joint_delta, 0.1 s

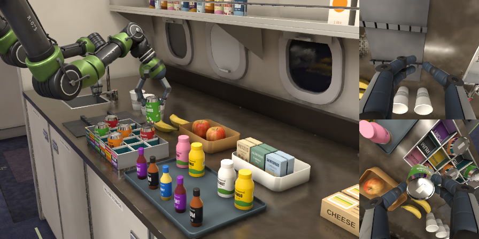R joints -19 20 90 -35 -91 -122, 601 -111 194, -1 0 -100, -69 72 1, 45, tips 0 -30 144, 12 32 147, -12 31 146. L joints 9 27 68 -38 -82 -107, 637 374 127, 0 0 -100, 16 99 0, 12, tips 0 15 145, 12 -14 147, -12 -14 146. Torso joints 836. Base. Camera -192 -1174 579, 62 72 -32, 76 -65 -1

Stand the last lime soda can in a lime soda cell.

R428551420482481572485t500525492i500478494m500481495 L500500501500500500501t500500500i500500500m500500500 B500500500
